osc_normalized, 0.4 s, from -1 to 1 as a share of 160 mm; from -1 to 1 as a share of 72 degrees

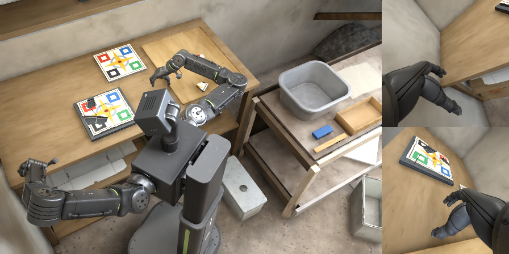R 382 -458 67, 0 1 -100, 87 49 1, 65, tips 13 0 104, 20 78 106, 5 78 105, -8 33 55, -18 32 50. L 519 269 111, 0 -1 -100, -98 18 0, 79, tips 13 7 104, 20 -85 106, 5 -85 105, -8 -34 55, -18 -33 50. Base. Camera -333 649 1492, 25 -54 -80, -87 -50 6

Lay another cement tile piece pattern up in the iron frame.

[-0.197, -0.340, -0.003, 0.003, -0.001, -0.428, -0.61, 0.000, 0.000, 0.000, 0.000, 0.000, 0.000, 0.000, 0.000, 0.000, 0.000, 0.000, 0.000, 0.000, 0.000, 0.000, 0.000, 0.000, 0.000, 0.000, 0.000, 0.000, -0.96, 0.000, 0.000, 0.000, 0.000, 0.000, 0.000, 0.000, 0.000, 0.000, 0.000, 0.000, 0.000, 0.000, 0.000, 0.000, 0.000, 0.000, 0.000]
